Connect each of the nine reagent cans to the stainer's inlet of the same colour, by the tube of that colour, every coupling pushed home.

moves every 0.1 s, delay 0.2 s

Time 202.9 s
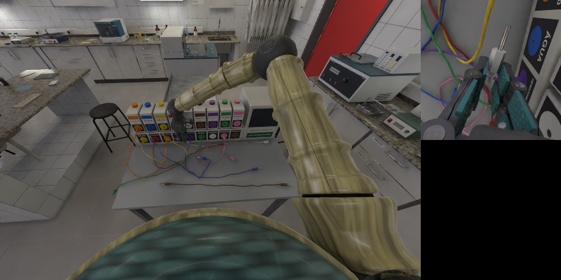C548 R456663401502600502522498598016e545535362

R507491498499517500500e503489496
R506491498500518500500e502487495
R505491498500518500500
R506490497500517500500
R506491496500517500500
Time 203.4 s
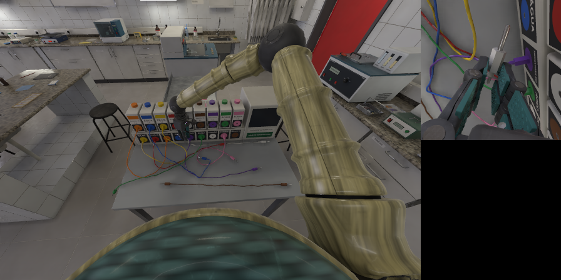C548 R460657401502600501553499585016e547529360

R506491496500518500500
R505491495499518500500e503489495
R504491494499517501500e503489495
R505492494500517500500e501486494
R504492494500518500500
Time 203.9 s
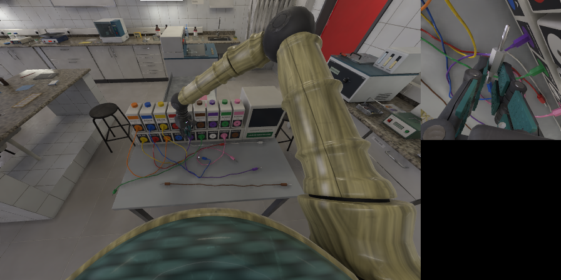C548 R463653398501600500578500563016e548521357

R503492493500518500500
R503492492500517500500
R504492493500517500500
R504493494500517500500e499488493
R503494496500517500500
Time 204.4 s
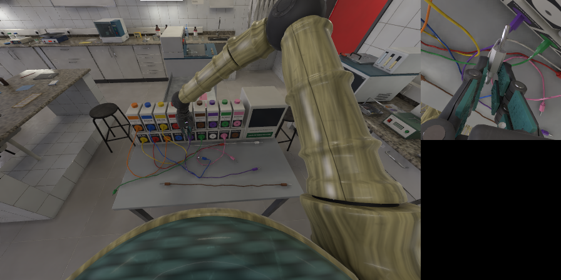C548 R465649394501600500593499536016e546513352

R501498502500518500500
R499503508500516500500
R496508514500510500500
R496510516
R498507510
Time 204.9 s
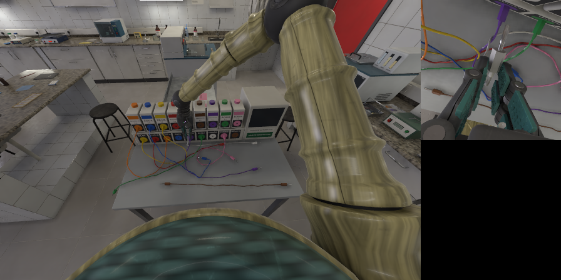C548 R464650398501600500600499507016e542511351

hold
R500499500
hold
hold
R500500505
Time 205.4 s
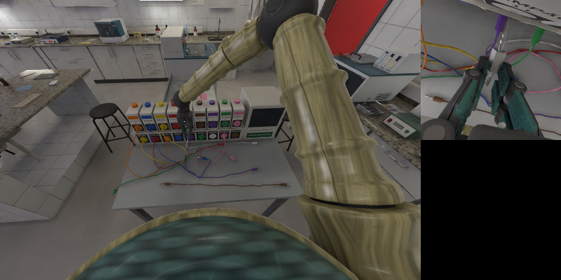C548 R464651400500600500600500508016e541514353

R499499510500500501500
R499500512e505508505
R500501512e503508505
R499500511502500500500e499504502
R499500509504500500500
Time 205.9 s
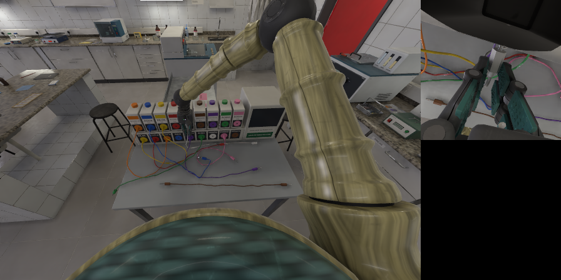C548 R464652405500600500600500508016e542517354

R499500506509500501500
R499501505514500501500
R499501504516500501500
R499500505515500501500
R499498511510500501500
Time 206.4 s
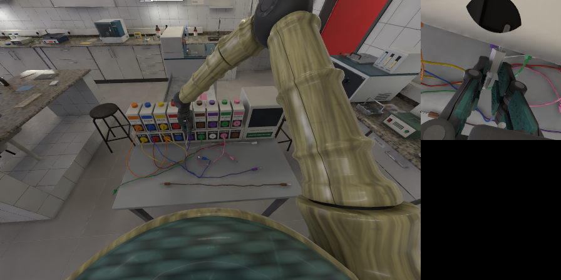C548 R464653406498598519600500507016e534510350

R499496517
R499496521
R499496525e503508506
R498497521e500505503
Re497500499
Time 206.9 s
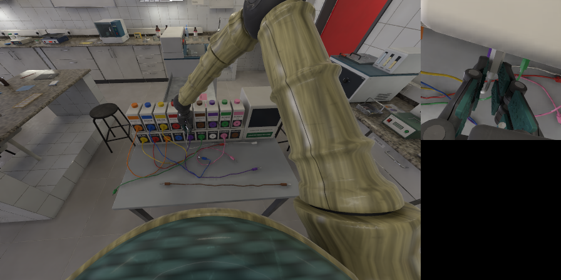C548 R463652411498598522600500507017e531509349

hold
hold
R499497509
R499497504
R500497501
R499497500503500500516
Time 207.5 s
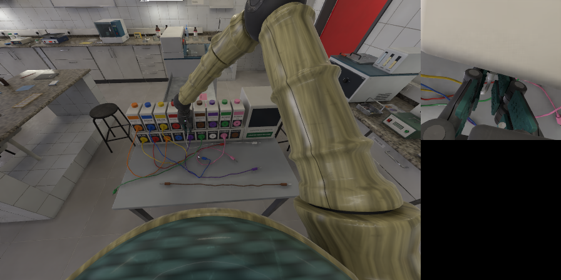C548 R463652411498597522600501507016e531508348

hold
hold
R500499499
R500498499
R501489494
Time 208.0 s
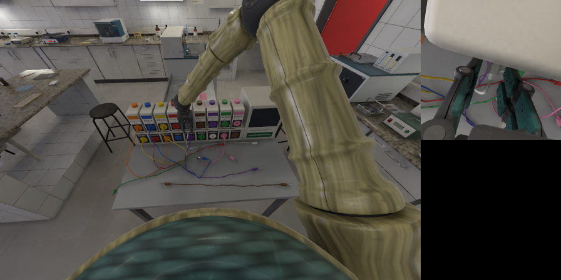C548 R463651411498597525600500507032e529507346

R501479486500499500500e508482490
R502474476499495500500e514478488
R503477470498491500520e519479488
R508485470498487499500e526485493
R514493472497484499500e533492499
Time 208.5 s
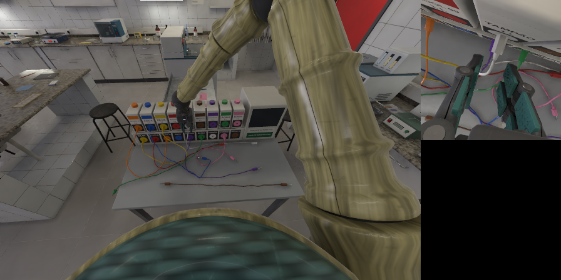C548 R465641400496597523599500517037e534497341

R521499476496483499500
R525503480496482499500
R528506483496482499500
R529508486496483498500
R529510488497483498500e540513508
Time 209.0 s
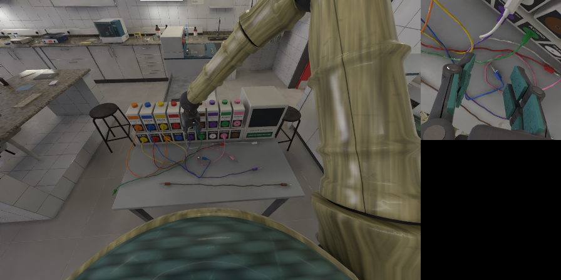C548 R476641389492598516589500545052e553496342

R528512489497483498500
R526517489497483497500
R523522491497483497500
R517526493497483497500
R513530494498483497500e512525514
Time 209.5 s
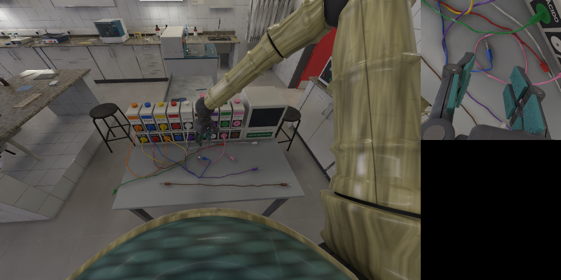C548 R492651382492599507567500574052e571504346

R509531496498483497500
R506532498498483497500
R502533499499483497500
R500532499499484497500
R499528499499490498500e493522512
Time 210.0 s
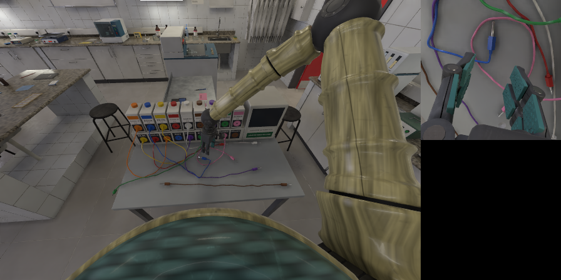C548 R495667381496600502542500591052e572518354

R500522500e495516508
R500512500e496508504
hold
hold
hold
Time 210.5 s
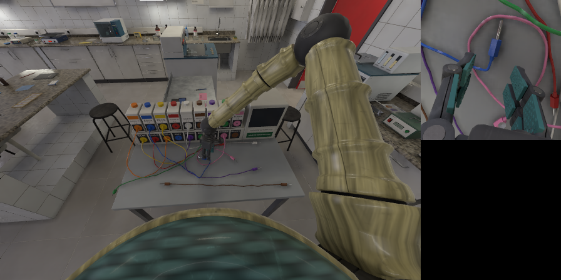C548 R495677381497600501534500594052e570526358

R499508500499499496472
R497515500498498493500
R495518501497497491500
R496518501497497492500
R499518500499499495500
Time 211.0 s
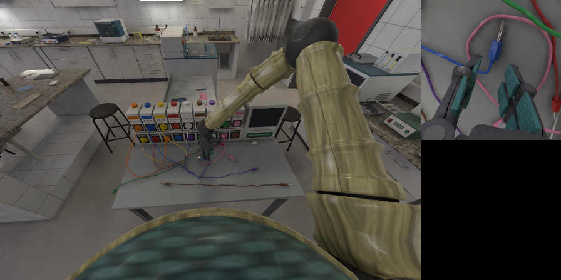C548 R494682381506600498531500595024e562530360

R501517499500500498500e492513505
R501512499
R501507500
R500503500
hold
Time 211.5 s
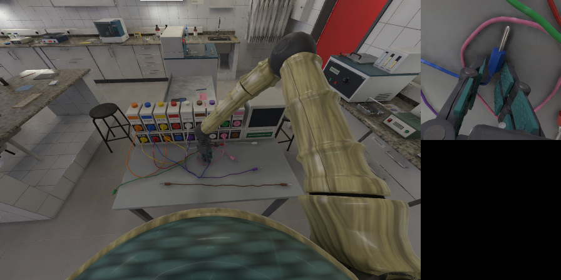C548 R494690381511599497530500595024e557536362

R500500500500500500476
hold
hold
hold
hold
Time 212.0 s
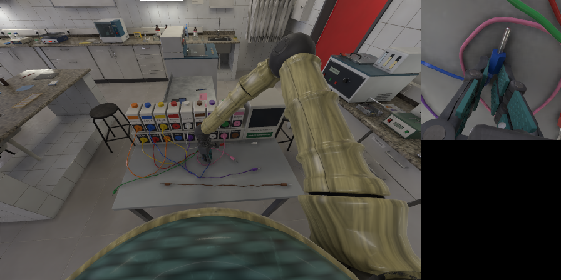C548 R494690381511599497530500595014e557536363

hold
R501500499502500505500
R502500499503500509510
R502499499502500507509
hold
hold
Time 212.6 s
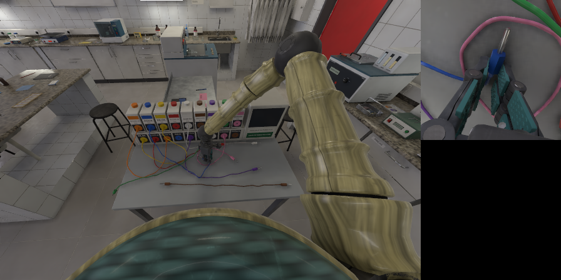C548 R495690381502600499530500595025e561534362

hold
R501501499
R501501500500500500477
R500501500
hold
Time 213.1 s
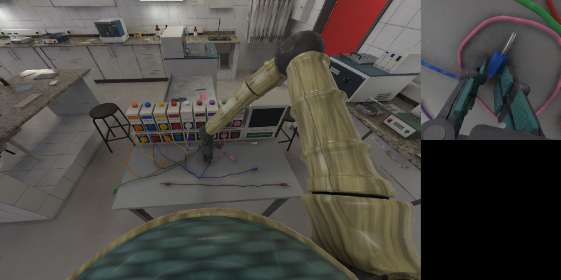C548 R495690381502600499530500595015e562535362

hold
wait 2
R500491500
R500480500500501500500
R500470500500506499500e510481492
R499467499499511499500
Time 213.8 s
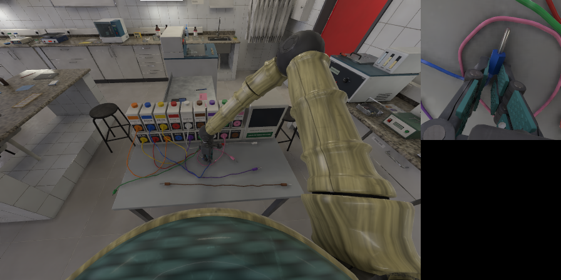C548 R495687380502600499530500595014e563531361

R494468498499515499500
R489473496499517499500
R481480495499518499500
R474487493499518499500e479491497
R471495492499517499500e474496499
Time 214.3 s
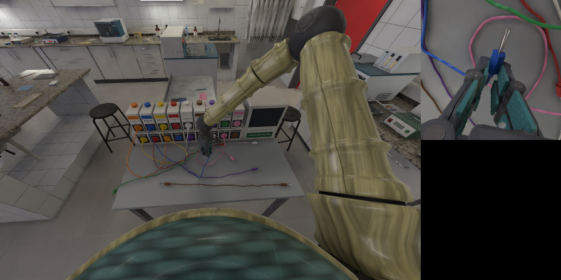C548 R492671380503600498553500585014e561520356

R471500492499517500500e472499500
R470500492499517500500e472498499
R470500492500518500500e471500499
R470501491500518500500
R471502491499517500500
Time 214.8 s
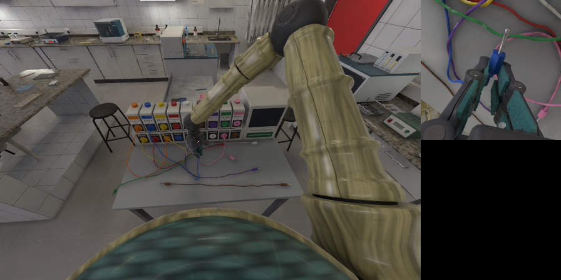C548 R474669375504600495580500559014e546519355

R471503493499517500500
R470504494499517500500
R470506495499518500500e474508499
R471509496499518500500
R473511500499517500500
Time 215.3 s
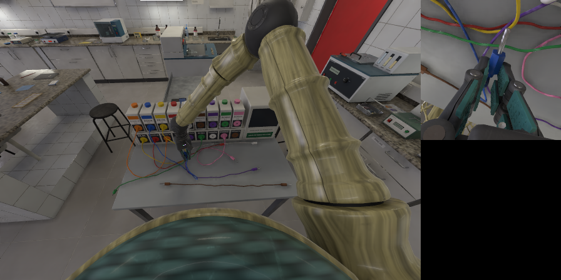C548 R459671371502600493594500533014e530520354

R474511506499516500500
R480511522499510500500
R487510538e501527511
R493505548e508528513
R497501549501500501500e508523510
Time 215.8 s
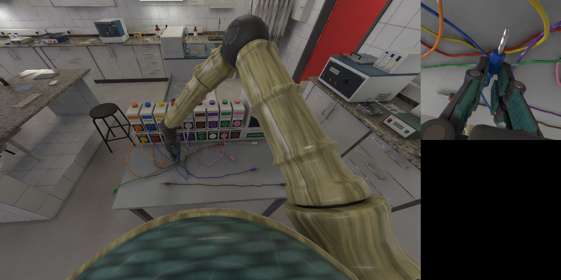C548 R446677377501599490600499507014e522531357

R498498539e505517507
R498499525e502512504
R499499513
hold
hold
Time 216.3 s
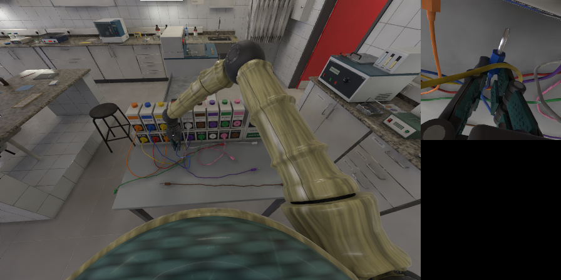C548 R444677397500600490600500507014e524540360

hold
hold
hold
hold
hold
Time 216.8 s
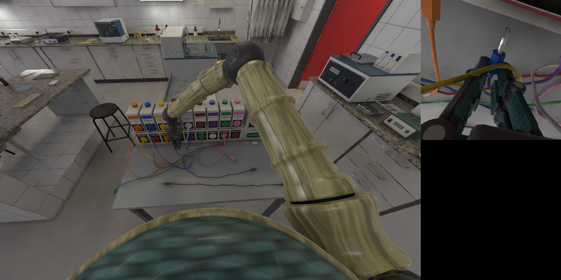C548 R444677398500600491600500508014e524540360

R500500505
R499501510
R499501511
R499500509
R500499505
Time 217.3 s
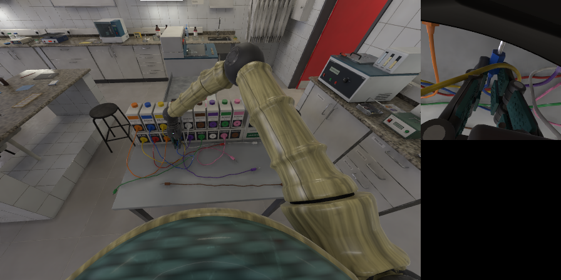C548 R444677400500600490600500507014e523542361

R500499503
hold
hold
R500498505505500500500
R499498509509500500500
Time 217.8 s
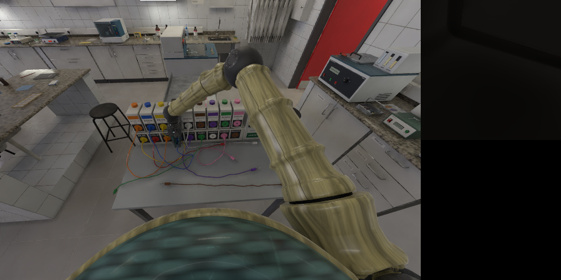C548 R444677402500600490600500508014e524543361

R499498506514501501500
R499499505519501502500e472466481
R499500505521500501500e463465475
R499500506520500501500e462472475
R499498511513500501500e477485485
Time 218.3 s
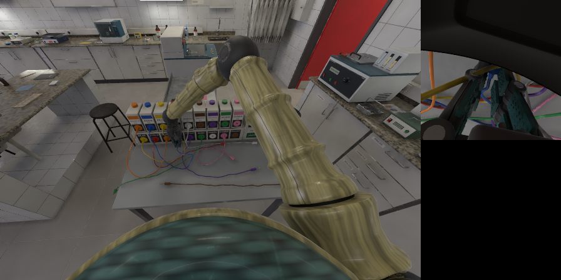C548 R444679404499599511600500507015e512531354

R499496518e495498497
R499495526e503504503
R499497524e503507504
R499497519e499503501
Re496499498
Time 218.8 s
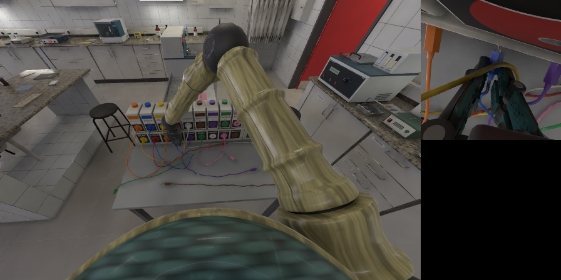C548 R443679408499597523600500507015e510531353

hold
hold
hold
R499497509
R500497504
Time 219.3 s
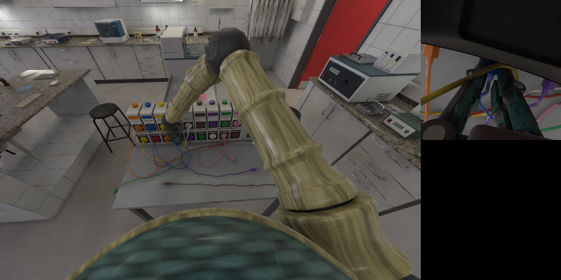C548 R443679409499597522600499507014e510532354

R500497502
R500497501504500500518
R500497501
hold
hold
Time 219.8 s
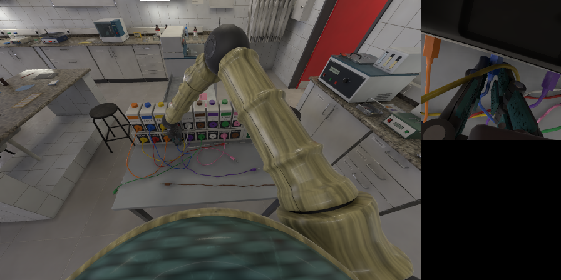C548 R444678408498597525600500507028e508529351

R500498499
R501488495
R501476490500501500500e507479493
R501466484499505501500
R501461480498509502512
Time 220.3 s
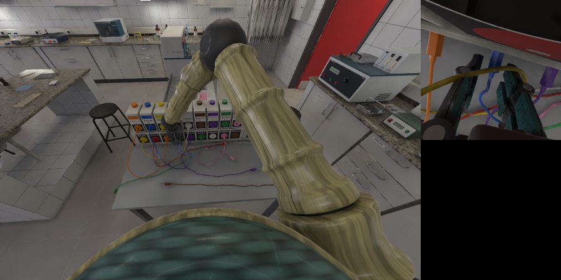C548 R444674406498596526600500507033e508523348

R502461478498513502500
R503463478497516502500e508468483
R509465481497517503500e514470486
R518468486497518503500e518470487
R529473492497518503500e523473489
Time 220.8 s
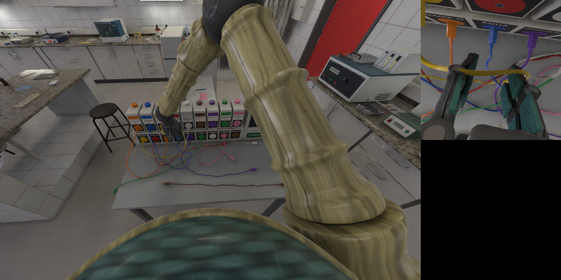C548 R446652395500597523598504482045e512504339

R538477497498518504497e528476491
R545480501499519505500e530477492
R551482504501520506500e530478493
R554489507502520507500e529481494
R552497508502521507507e524486495
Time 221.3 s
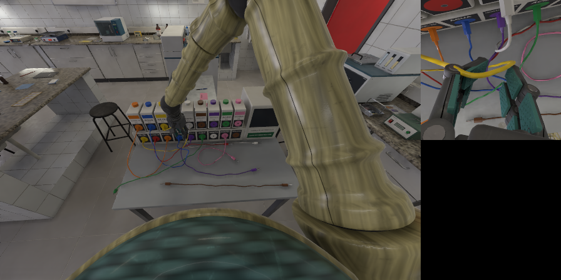C548 R463644394504598517588505452041e525496336

R502498499500500500500e499500500 B500500500
R495492494
R512490497
hold
R507497503
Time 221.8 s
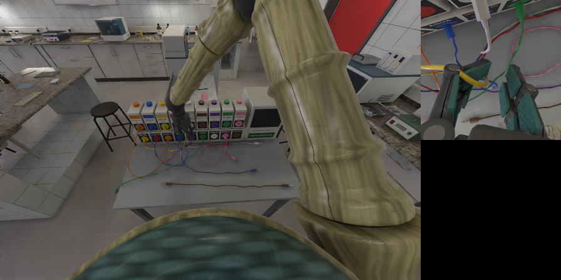C548 R465646394507599514588500453042e524499340

R507493501
R509492498
R509494499
hold
R510495501
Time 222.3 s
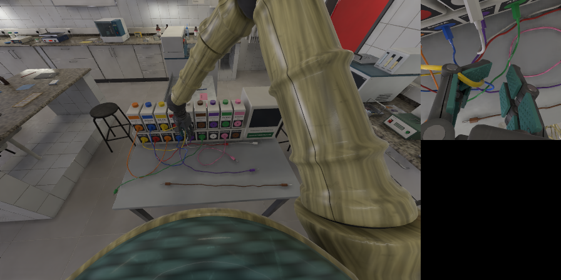C548 R465647394507599514588500453041e524498339

hold
hold
R508494501
hold
hold
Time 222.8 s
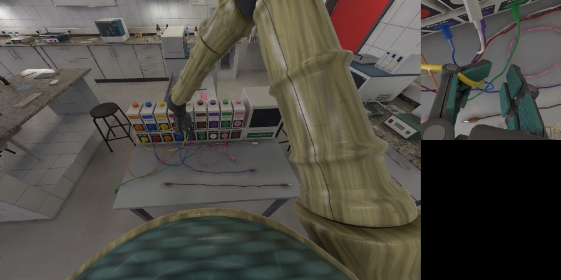C548 R465647394507599514588500452041e525498338

hold
hold
hold
R503495500501500504490
R496495499499495505500
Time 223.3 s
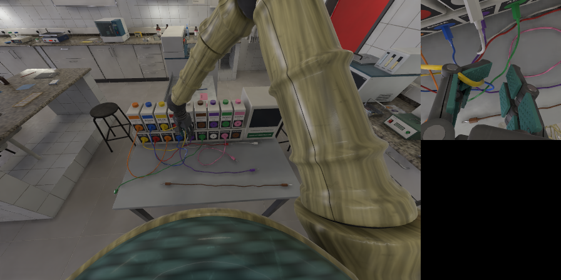C548 R465647394507599514588500452041e525498338

R489496499498491506488
R484499498497487506500
R480500495496485504500e519518516
R477501492495485503500e515520516
R478503488494484503500
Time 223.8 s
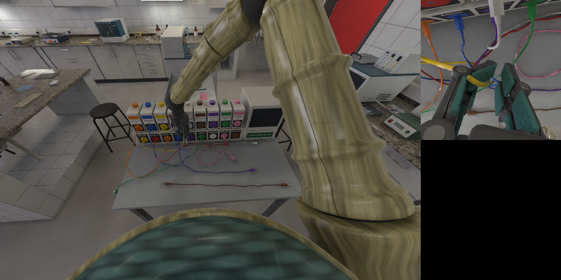C548 R456646393500600508596503472027e531504345

R481504485494483502500
R487504481495484501500
R491503478495485501500
R494503476495488500500e506509506
R497504475497492500500e503503502
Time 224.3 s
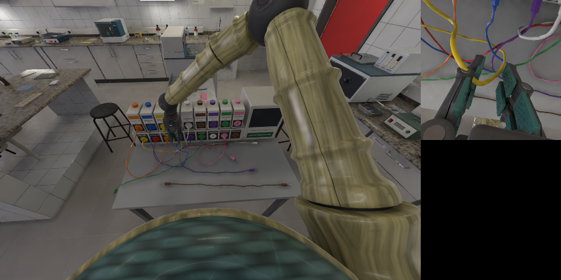C548 R448648384496600497600504502030e535513351

R497503474e498496498
R497503474
R498502479
R499502485
R500500492
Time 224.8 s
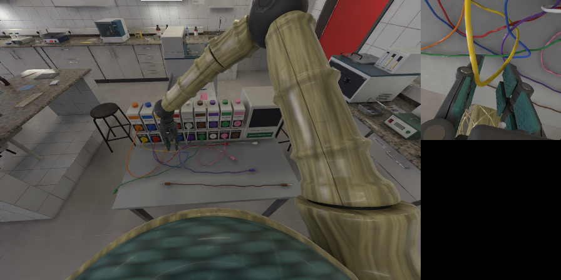C548 R446650371497600494600504509030e534511350

hold
hold
hold
hold
R500500500
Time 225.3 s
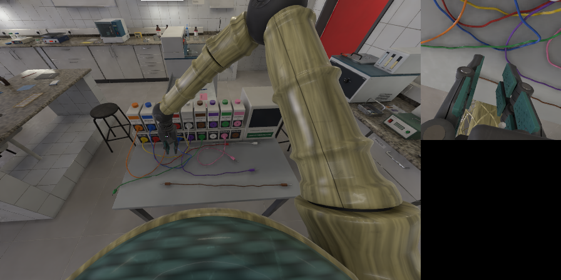C548 R446651369497600494600504509030e533510349

hold
hold
hold
hold
R507500504500504500506
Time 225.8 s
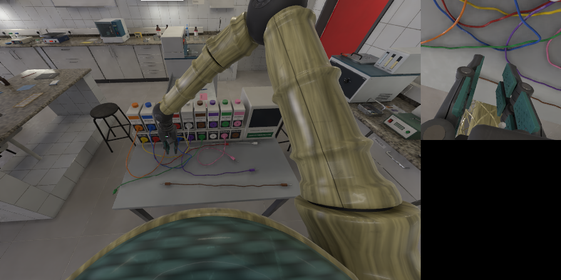C548 R446651369497600494600504509030e533510349

R515499509500509501500
R523496513500514501500
R528494515501517501500e520489496
R529493515501517501500
R528492516501517501500
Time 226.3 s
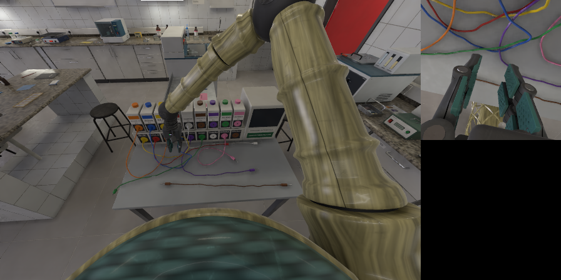C548 R455649374494600495599505490036e539507348

R528491517501518501500
R529492516501518501500
R529493516501518501500e515489493
R529495516501518500500e514491494
R529499516501518500500
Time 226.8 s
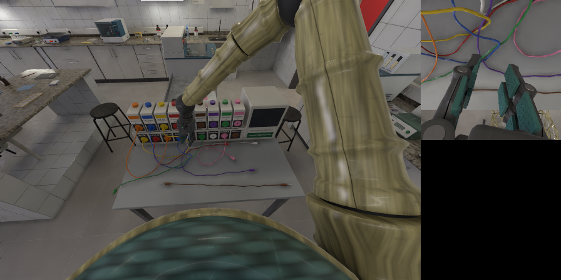C548 R470646383491600499591508460036e549500344

R528503516501517500500
R528506516501517500500
R528509516502518500500
R527513515502518500500
R525516514502518500500e496503502
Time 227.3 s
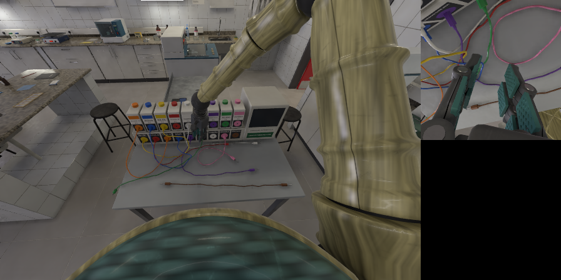C548 R486647392491600504573509432036e552497342

R523519513502518500500e493505504
R524521513502518500500e487506504
R523521513502517500500e484507504
R521522513502517500500e484509505
R520523513502518499500e482512507
